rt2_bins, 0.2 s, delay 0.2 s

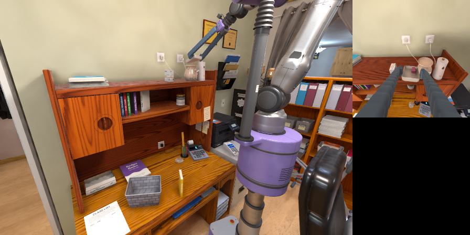R 602 187 1051, 77 26 -59, 23 -97 -12, 88. Camera -546 785 957, 89 -34 -31, -35 -94 1

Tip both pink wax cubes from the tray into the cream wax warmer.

0 140 124 136 125 124 128 151
